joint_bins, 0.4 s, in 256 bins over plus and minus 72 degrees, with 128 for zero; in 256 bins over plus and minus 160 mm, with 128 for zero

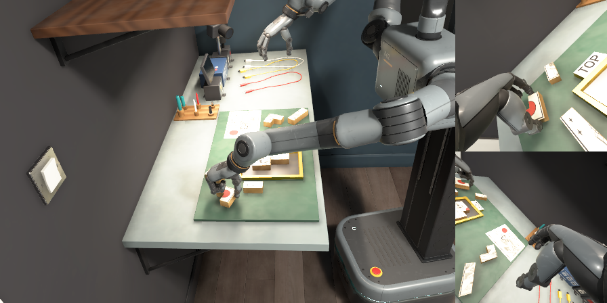R joints 41 146 -23 144 120 -41 38, 432 -301 252, -1 0 -100, 100 0 -1, 73, tips 17 2 124, 28 91 125, 6 92 125, -17 92 121. L joints 94 60 -106 92 82 -31 36, 700 164 48, -1 0 -100, -91 41 1, 34, tips 15 -11 123, 27 -80 125, 6 -44 69, -13 -40 61. Torso joints 562. Camera 701 1010 827, -2 -80 -60, -99 12 -12

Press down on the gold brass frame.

128 128 128 128 128 128 128 194 128 128 128 128 128 128 128 128 128 128 128 128 139 128 124 141 105 109 182 52 128 128 128 128 128 128 128 128 125 128 128 126 128
